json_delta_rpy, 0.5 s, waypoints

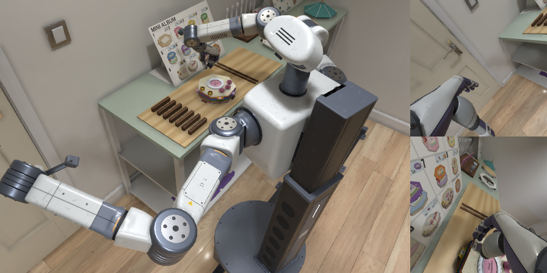R 638 -126 101, 0 0 -100, 6 -100 0, 7, tips 15 36 125, 23 58 125, 6 58 125, -10 40 66, -21 39 59. L 229 704 222, 0 0 -100, -100 0 0, 96, tips 15 12 123, 21 -106 124, 4 -106 125, -13 -107 122, -28 -104 102. Base. Camera -375 632 925, 56 -41 -72, -58 -81 1

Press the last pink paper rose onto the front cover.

{"right": {"position": {"x": -87.3, "y": -35.8, "z": 30.0}, "rotation": {"roll": 0.3, "pitch": 0.3, "yaw": 37.5}, "grip": 0.08, "thumb": {"thumb_x": 0.0, "thumb_y": -0.2, "thumb_z": 0.0}, "index": {"index_x": 0.0, "index_y": 0.1, "index_z": 0.0}, "middle": {"middle_x": 0.7, "middle_y": 0.5, "middle_z": -0.2}, "ring": {"ring_x": -0.1, "ring_y": -0.1, "ring_z": 0.0}, "little": {"little_x": 0.5, "little_y": 0.1, "little_z": -0.5}}, "left": {"position": {"x": 0.0, "y": -0.7, "z": -0.1}}, "base": {"forward": 0.1, "left": -0.4, "turn_left": 0.0}}
